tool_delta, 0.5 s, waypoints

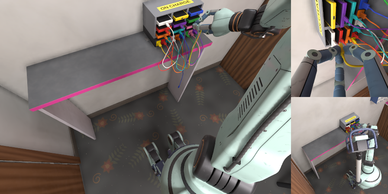R 229 358 555, -56 48 68, -15 75 -65, 3, tips 0 -5 146, 8 11 147, -9 6 147. Base. Head -25 62. Camera 1389, 0 88 47, 100 0 0

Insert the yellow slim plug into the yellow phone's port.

R518473568533485493497t500515491i487485491m505495497 B500500500 E501499
